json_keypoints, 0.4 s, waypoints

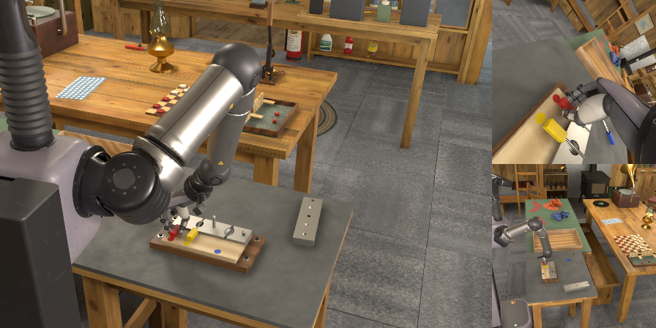R 368 -108 45, 0 0 -100, 8 100 0, 9, tips 13 27 104, 20 50 105, 5 49 105, -8 36 47. Base. Camera -605 -501 816, 85 20 -49, 24 -97 3
{"arm": {"points": [368.0, -107.8, 165.4, 366.8, -122.8, 45.4, 369.2, -93.5, 45.3], "thumb": [12.7, 27.4, 103.9], "index": [20.1, 49.7, 105.1], "middle": [5.0, 49.1, 105.2], "ring": [-8.3, 35.5, 46.9]}, "base": [0.0, 0.0, 0.000]}

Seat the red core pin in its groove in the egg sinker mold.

{"arm": {"points": [372.5, -107.9, 164.6, 371.3, -123.7, 44.6, 373.8, -92.8, 44.6], "thumb": [12.5, 25.6, 104.1], "index": [20.1, 51.6, 105.3], "middle": [5.1, 50.7, 105.3], "ring": [-8.3, 35.6, 46.9]}, "base": [-0.2, -0.2, 0.000]}
